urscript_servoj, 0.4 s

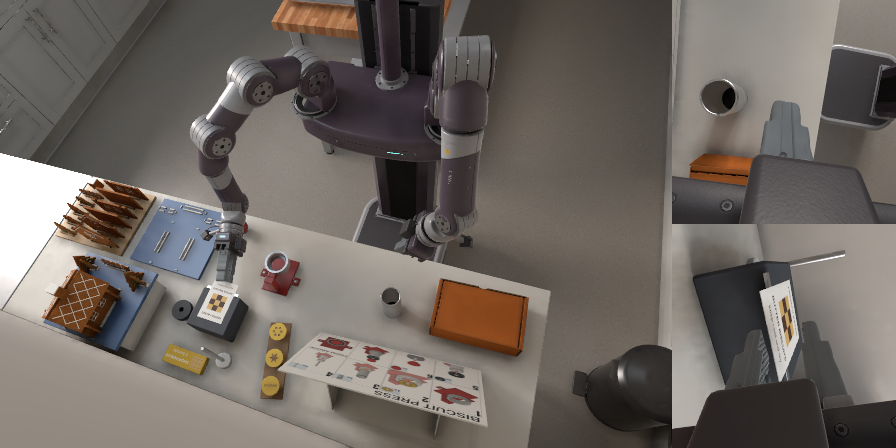R joints 31 64 40 73 -47 -79 -85, 562 -308 936, 95 26 -16, 17 0 99, 30. L joints 14 30 -1 123 -136 -43 39, 401 162 1084, 2 -49 -87, -100 -1 -2, 0. Torso joints 821. Base. Camera 826 314 2050, -40 -29 -87, -34 93 -16
servoj([0.5472, 1.1117, 0.7042, 1.2729, -0.8156, -1.3719, -1.4907]) # right
rq_move(174) # right
servoj([0.2417, 0.5252, -0.0181, 2.1488, -2.3656, -0.7569, 0.6840]) # left
rq_move(255) # left
set_torso([0.821])
set_base([0.000, 0.000, 0.0000])

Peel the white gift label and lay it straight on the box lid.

servoj([0.5383, 1.1128, 0.7001, 1.2685, -0.8052, -1.3644, -1.4855]) # right
rq_move(255) # right
servoj([0.2419, 0.5262, -0.0183, 2.1477, -2.3663, -0.7578, 0.6844]) # left
set_base([0.000, 0.000, 0.0001])
